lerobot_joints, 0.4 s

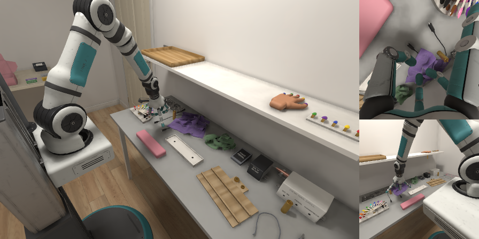R joints -16 29 118 0 14 28, 580 152 147, 31 9 -95, 94 -21 29, 30, tips 0 -23 133, 113 -37 129, 13 19 133, -13 19 133, -112 -36 130. Torso joints 749. Base. Camera 17 -599 745, 58 59 -57, 73 -68 4
{"j1.pos": -16.2, "j2.pos": 29.5, "j3.pos": 117.7, "j4.pos": -0.1, "j5.pos": 14.1, "j6.pos": 27.6, "grip.pos": 19, "thumb_x.pos": 0.0, "thumb_y.pos": -22.8, "thumb_z.pos": 133.1, "index_x.pos": 113.1, "index_y.pos": -36.7, "index_z.pos": 128.9, "middle_x.pos": 13.2, "middle_y.pos": 18.7, "middle_z.pos": 132.8, "ring_x.pos": -13.2, "ring_y.pos": 18.8, "ring_z.pos": 132.8, "little_x.pos": -111.7, "little_y.pos": -36.3, "little_z.pos": 130.3, "t1.pos": 749.4, "forward.pos": 0.0, "left.pos": 0.0, "turn_left.pos": 0.0}

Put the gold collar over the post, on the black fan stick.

{"j1.pos": -5.0, "j2.pos": 27.8, "j3.pos": 120.3, "j4.pos": -0.3, "j5.pos": 13.8, "j6.pos": 26.9, "grip.pos": 19, "thumb_x.pos": 0.0, "thumb_y.pos": -22.8, "thumb_z.pos": 133.1, "index_x.pos": 113.0, "index_y.pos": -36.4, "index_z.pos": 129.0, "middle_x.pos": 13.6, "middle_y.pos": 19.0, "middle_z.pos": 132.7, "ring_x.pos": -13.2, "ring_y.pos": 19.0, "ring_z.pos": 132.7, "little_x.pos": -113.8, "little_y.pos": -36.9, "little_z.pos": 128.1, "t1.pos": 749.5, "forward.pos": -0.1, "left.pos": -0.2, "turn_left.pos": 0.0}
